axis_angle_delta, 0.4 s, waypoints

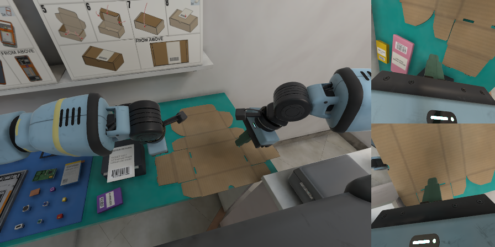R 435 -263 75, 17 25 -95, 99 -3 17, 0. L 499 0 72, 37 -8 -92, -93 -5 -37, 0. Base. Head -13 49. Camera 192 -18 503, 64 -15 -75, -22 -97 0

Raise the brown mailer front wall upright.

right position: 0.2 0.4 -1.3; rotation: 0.27 -0.96 -0.06 0.1; gripper: 0.0
left position: 0.5 -0.1 -1.2; rotation: -0.63 -0.78 -0.05 0.2; gripper: 0.0
base: 0.0 0.0 0.0
